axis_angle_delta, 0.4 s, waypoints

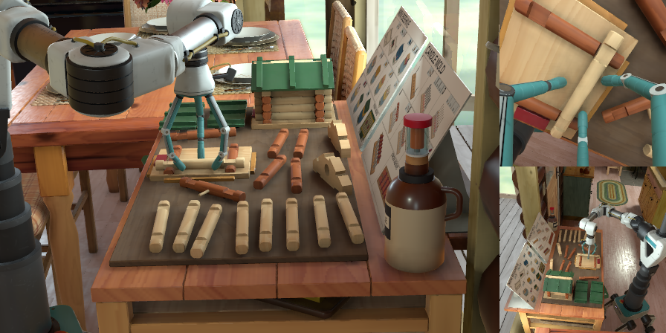R 384 -312 41, -1 0 -100, -43 -90 0, 59, tips 0 -33 200, 32 19 200, -32 19 200. Base. Camera -116 -1828 620, 35 87 -35, 92 -39 -4

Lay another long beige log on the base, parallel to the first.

position: 0.0 0.0 1.1; rotation: 0.23 -0.97 -0.03 0.6; gripper: 5.2; thumb: 0.0 0.0 0.0; index: -0.4 -0.2 0.0; middle: 0.4 -0.2 0.0
base: 0.0 0.0 0.0
